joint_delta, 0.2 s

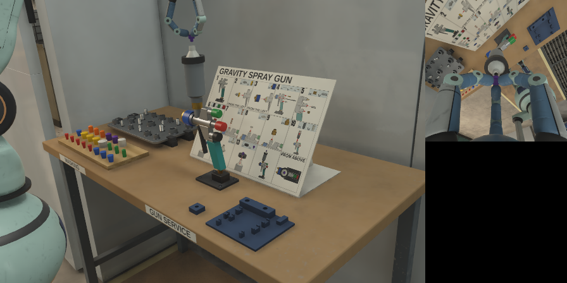R joints 5 10 82 1 79 155, 471 -39 1167, 0 0 -100, -94 -33 0, 10, tips 0 -14 132, 11 6 132, -11 6 132. Torso joints 260. Base. Camera -192 -827 1268, 63 70 -35, 72 -69 -7

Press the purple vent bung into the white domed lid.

R497500504494495504490t500507495i490494493m510495493
